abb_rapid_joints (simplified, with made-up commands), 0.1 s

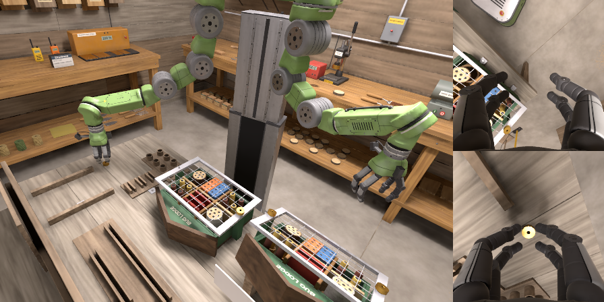R joints 43 8 41 33 150 98 -118, 428 -517 842, 0 0 -100, -71 -70 0, 22, tips 18 -19 147, 18 19 147, -18 19 147, -18 -19 147. L joints 59 -16 74 60 74 -164 -42, 290 540 1062, 0 0 -100, -54 84 0, 70, tips 19 43 147, 18 -43 147, -18 -43 147, -18 43 147. Torso joints 837. Base. Camera 1009 384 1581, -74 -36 -57, -48 88 7
T_ROB_R: MoveAbsJ [42.8,8.3,40.7,32.8,150.2,98.3,-117.5], v10, fine, tool0;
T_ROB_R: g_MoveTo 21.8;
T_ROB_R: Set_thumb [18.1,-18.8,146.7];
T_ROB_R: Set_index [18.4,19.0,146.6];
T_ROB_R: Set_middle [-18.4,19.4,147.0];
T_ROB_R: Set_ring [-18.4,-19.0,146.5];
T_ROB_L: MoveAbsJ [58.7,-16.1,73.7,60.5,74.2,-163.9,-42.1], v10, fine, tool0;
T_ROB_L: g_MoveTo 69.6;
T_ROB_L: Set_thumb [18.5,42.9,146.6];
T_ROB_L: Set_index [18.4,-42.7,147.1];
T_ROB_L: Set_middle [-18.4,-42.9,147.1];
T_ROB_L: Set_ring [-18.4,42.6,146.7];
Set_torso [836.8];
Set_base [0.0,0.0,0.0];

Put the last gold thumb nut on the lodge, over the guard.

T_ROB_R: MoveAbsJ [42.8,9.1,39.3,32.4,150.8,97.0,-116.9], v60, fine, tool0;
T_ROB_R: g_MoveTo 22.1;
T_ROB_R: Set_index [18.4,19.6,146.6];
T_ROB_R: Set_middle [-18.4,19.5,147.0];
T_ROB_R: Set_ring [-18.4,-19.6,146.5];
T_ROB_L: Set_thumb [18.5,43.1,146.6];
T_ROB_L: Set_index [18.4,-43.0,147.1];
T_ROB_L: Set_middle [-18.4,-43.2,147.1];
T_ROB_L: Set_ring [-18.4,43.0,146.7];
Set_base [0.1,0.1,0.0];
